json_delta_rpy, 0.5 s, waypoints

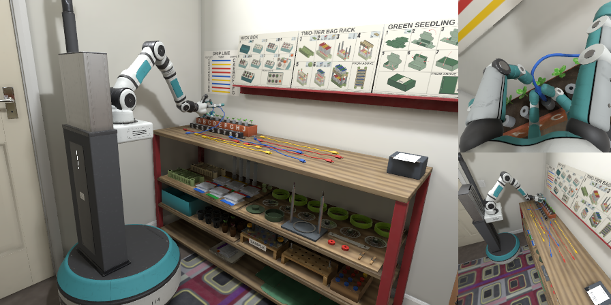R 809 139 909, 98 -10 -18, -19 -8 -98, 22, tips 0 -19 132, 112 -36 130, 11 15 132, -12 15 132, -113 -37 129. Base. Camera -622 -1312 1173, 71 65 -27, 68 -74 2

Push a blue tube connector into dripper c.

{"arm": {"position": {"x": -7.5, "y": 0.5, "z": -8.3}, "rotation": {"roll": 0.2, "pitch": 9.1, "yaw": -0.1}, "grip": 0.12, "thumb": {"thumb_x": 0.0, "thumb_y": 0.4, "thumb_z": 0.2}, "index": {"index_x": 2.4, "index_y": -1.1, "index_z": -2.7}, "middle": {"middle_x": -26.0, "middle_y": -7.0, "middle_z": -21.0}, "ring": {"ring_x": 27.1, "ring_y": 2.2, "ring_z": -12.0}, "little": {"little_x": -0.4, "little_y": 0.2, "little_z": -0.4}}, "base": {"forward": 0.0, "left": -0.1, "turn_left": 0.0}}
